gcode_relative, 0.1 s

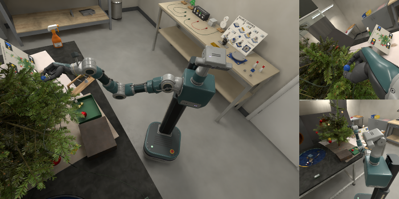R 326 -796 473, 84 -48 -25, -50 -87 0, 9, tips 16 30 124, 15 64 125, 7 45 63, -10 43 56, -22 42 51. Base. Camera 806 -261 1137, -61 0 -80, -19 97 15

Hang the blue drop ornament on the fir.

G91 G1 X4.8 Y-2.9 Z-0.2 A0.0 B0.0 C0.0 S0.0
